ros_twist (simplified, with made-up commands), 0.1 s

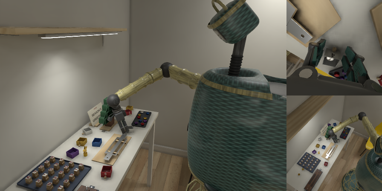R 669 -223 32, -24 -21 -95, 66 -75 0, 58. Base. Camera 106 846 722, 35 -87 -34, -92 -38 3

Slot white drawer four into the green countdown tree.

twist: {linear: {x: 0.002, y: 0.000, z: -0.004}, angular: {x: 0.01, y: -0.04, z: 0.00}}
gripper: {position: 0.058}
cmd_vel: {linear: {x: 0.000, y: 0.000}, angular: {z: 0.00}}
